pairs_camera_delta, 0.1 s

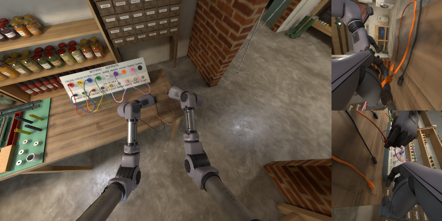R 52 -128 789, -1 -35 94, -98 -17 -8, 12, tips 16 27 109, 23 66 109, 5 43 74, -11 40 66, -27 38 60. L -107 -77 775, 0 -36 93, -98 17 7, 2, tips 15 -34 109, 22 -57 110, 5 -45 62, -12 -43 55, -28 -40 50. Base. Head 0 63. Camera 1538, 0 -45 -89

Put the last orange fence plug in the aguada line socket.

R: position x=-32 y=-3 z=+40 rotation rx=+0.5 ry=+0.0 rz=-1.1 grip=+1 thumb thumb_x=+0 thumb_y=+0 thumb_z=-1 index index_x=+1 index_y=+0 index_z=+0 middle middle_x=+0 middle_y=+0 middle_z=-1 ring ring_x=+0 ring_y=+0 ring_z=+0 little little_x=+0 little_y=+0 little_z=+0 | L: position x=+0 y=+0 z=+0 rotation rx=+0.0 ry=+0.0 rz=+0.0 grip=-2 thumb thumb_x=+3 thumb_y=-10 thumb_z=-5 index index_x=-1 index_y=+9 index_z=-5 middle middle_x=+0 middle_y=+0 middle_z=+0 ring ring_x=+0 ring_y=+0 ring_z=+0 little little_x=+0 little_y=+1 little_z=+0 | base forward=+0 left=+0 turn_left=+0.0
